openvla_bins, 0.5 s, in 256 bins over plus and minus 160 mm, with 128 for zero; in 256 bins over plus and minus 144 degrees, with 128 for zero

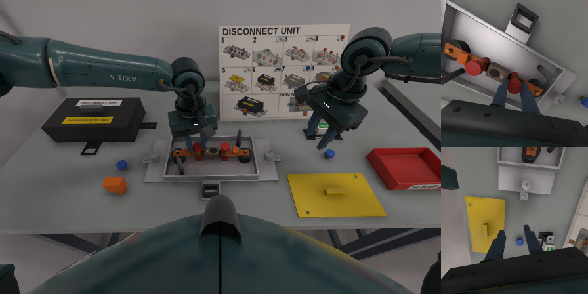R 242 -24 468, 0 65 76, -33 -72 61, 38. L -66 -2 523, 0 64 77, -96 21 -17, 26. Base. Head 0 50. Camera 458, 0 -64 -77

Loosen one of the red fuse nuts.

128 128 128 128 128 128 89 128 128 128 128 99 94 38 128 128 128 128 128
